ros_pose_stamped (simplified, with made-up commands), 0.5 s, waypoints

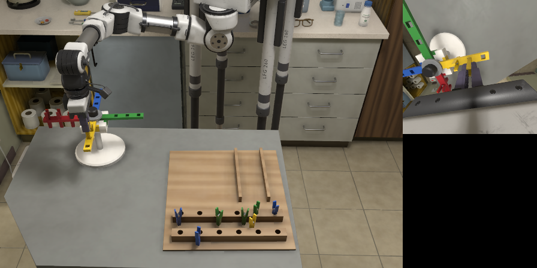R 775 -190 204, -1 0 -100, 87 50 -1, 8. Base. Camera 1532 569 1030, -69 -34 -64, -44 90 0
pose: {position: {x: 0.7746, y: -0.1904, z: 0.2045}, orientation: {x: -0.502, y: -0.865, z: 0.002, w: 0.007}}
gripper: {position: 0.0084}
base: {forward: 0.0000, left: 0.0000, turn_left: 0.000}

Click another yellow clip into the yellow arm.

pose: {position: {x: 0.7736, y: -0.1907, z: 0.1811}, orientation: {x: -0.501, y: -0.866, z: 0.001, w: 0.007}}
gripper: {position: 0.0055}
base: {forward: -0.0001, left: 0.0001, turn_left: 0.000}
